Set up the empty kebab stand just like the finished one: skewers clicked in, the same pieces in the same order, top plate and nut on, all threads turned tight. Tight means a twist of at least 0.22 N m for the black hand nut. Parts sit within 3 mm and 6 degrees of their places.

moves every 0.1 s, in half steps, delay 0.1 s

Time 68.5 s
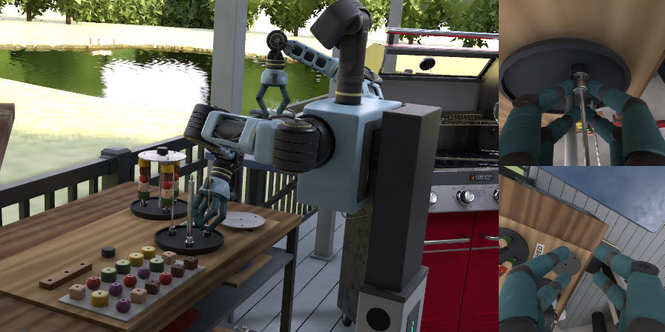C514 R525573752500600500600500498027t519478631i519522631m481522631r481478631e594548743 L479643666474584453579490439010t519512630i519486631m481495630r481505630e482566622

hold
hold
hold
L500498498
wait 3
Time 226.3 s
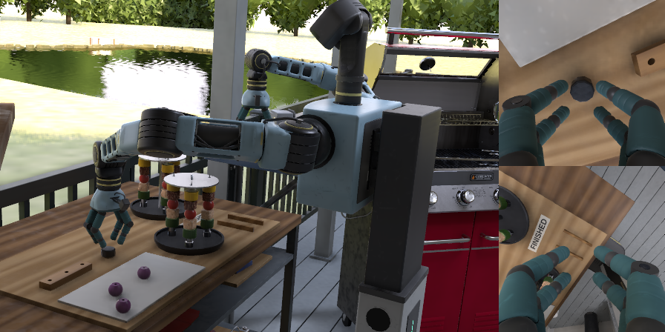C514 R511587725500600500600500509027t519478631i519522631m481522631r481478631e584548743 L422644628500600500423500436030t518523631i519477631m481477631r481522631e462562569

L502530498t500496500i500505500m500505500r500495500
Lt500496500i500505500m500505500r500495500
Lt500496500i500505500m500505500r500495500
Li500501500m500506500r500500499
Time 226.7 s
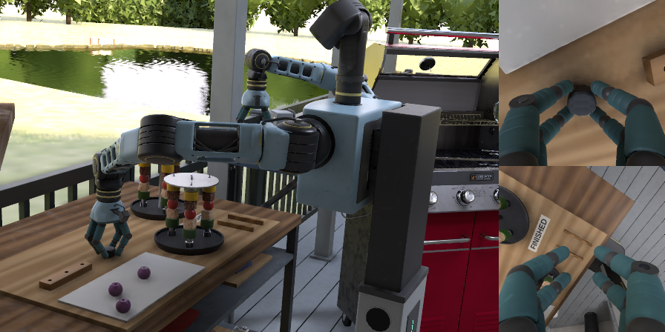C514 R511587725500600500600500509027t519478631i519522631m481522631r481478631e584548743 L422650628500600500423500436018t518517631i519483631m481483631r481517631e462565570

L502500498t500495498i500509497m500509497r500491497
Lt500489495i500518492m500517492r500481492
Lt500484493i500525487m500524487r500474487
L502494498i500522489m500522488
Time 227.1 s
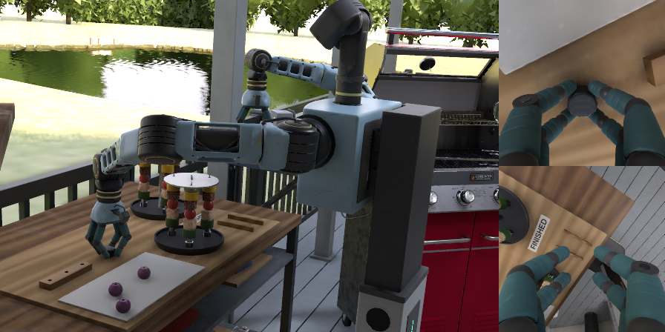C514 R511587725500600500600500509027t519478631i519522631m481522631r481478631e584548743 L422650628500600500423500436011t518514630i519487630m481487631r481514631e462565570

L504472501t500487494r500477488
L508444503
L517414511500496500500
L530396517500490500500
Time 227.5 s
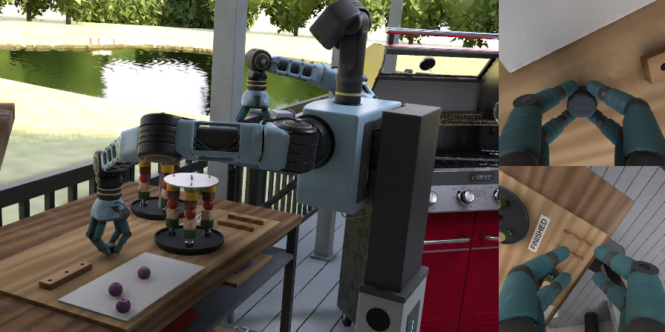C514 R510587725500600500600500509027t519478631i519522631m481522631r481478631e584548743 L422647629500600500423500436009t519512629i519488630m481488630r481512630e462563569

L545386527500486500500
L555384536500482500500
L563384542500480498500
L566384544500478498500e510442512
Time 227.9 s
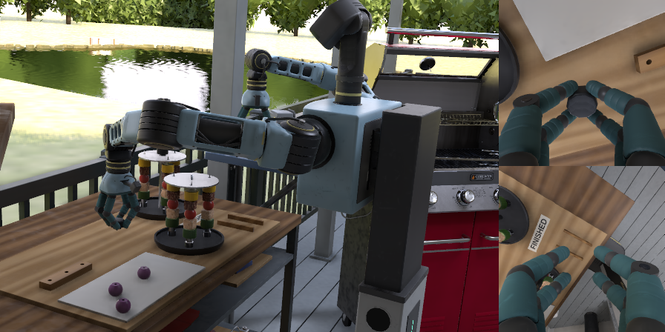C514 R511587725500600500600500509027t519478631i519522631m481522631r481478631e584548743 L428630632499600500428500431009t519512629i519488630m481488630r481512630e463555567

L568384544500478498500
L572386545500478500500
L578394550500476500500
L585404555500476498500
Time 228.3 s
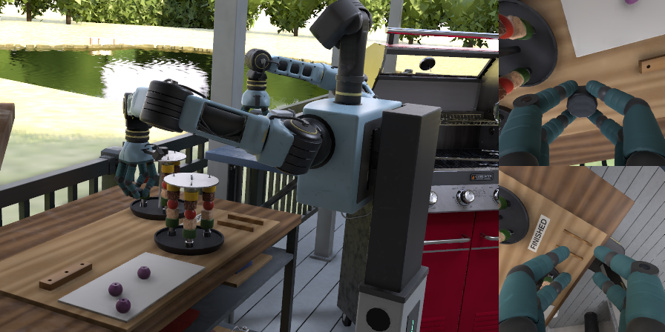C514 R511587725500600500600500509027t519478631i519522631m481522631r481478631e584548743 L438611640499600500437500423009t519512629i519488630m481488630r481512630e465546568

L594420562500480498500
L599434567500482498500
L603450570500486498500
L601464568500488498500
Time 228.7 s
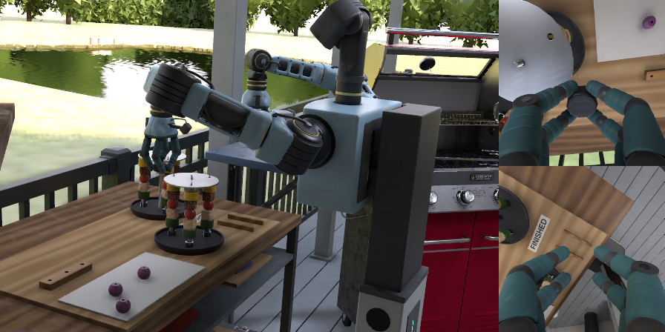C514 R511587725500600500600500509027t519478631i519522631m481522631r481478631e584548743 L453597649499600500447500415009t519512629i519488630m481488630r481512630e467538574

L589478558500490498500
L570488545
L543494527500496500500
hold
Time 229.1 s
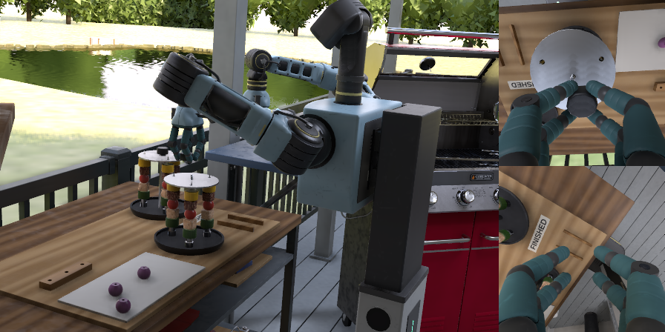C514 R511587725500600500600500509027t519478631i519522631m481522631r481478631e584548743 L467593659500600500452500412009t519512629i519488630m481488630r481512630e470534583

L508498501
hold
hold
hold
hold
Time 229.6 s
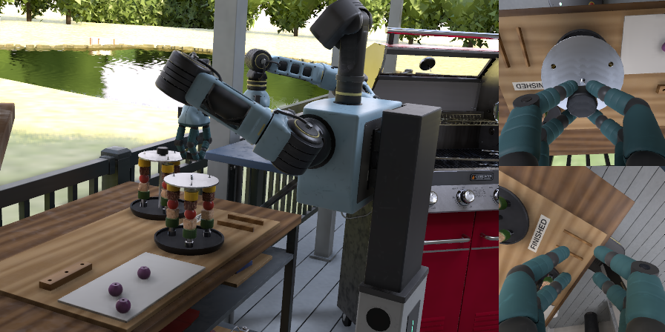C514 R511587725500600500600500509027t519478631i519522631m481522631r481478631e584548743 L470592661500600500453500412009t519512629i519488630m481488630r481512630e470534585

Lt499489495i501522488m501522488r501478488
L499500496
Li501522489m501522488r501478488
hold
hold
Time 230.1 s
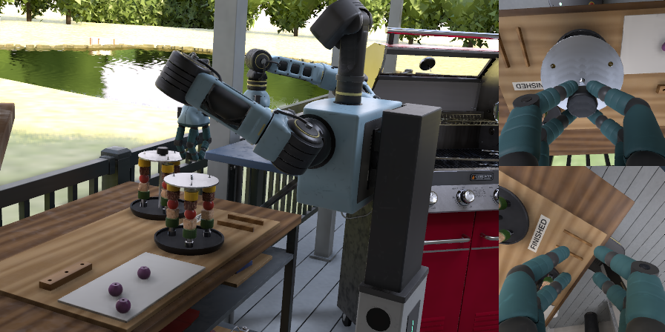C514 R511587725500600500600500509027t519478631i519522631m481522631r481478631e584548743 L470592661500600500453500412009t519513629i519488630m481489630r481512630e470534584

Li501521489m501521488r501478488
hold
Li501521489m501521488r501478488
L503508496i501521489m501521488r501478488
L503526496i501521489m501521488r501478488
L503542496i501521489m501521488r501478488
L501546496i501521489m501521488r501478488e495512503
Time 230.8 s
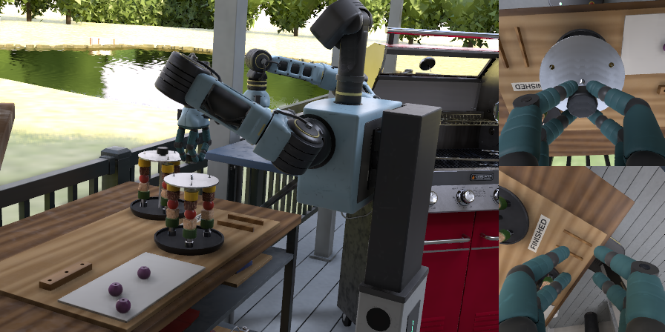C514 R511587725500600500600500509027t519478631i519522631m481522631r481478631e584548743 L470595661500600500453500412009t519513629i519488630m481489630r481512630e470534584

L501542496i501521489m501521489r501478489
L501532496i501521489m501521489r501478489
L503522496i501521489m501521488r501478488
Li501521489m501521488r501478488
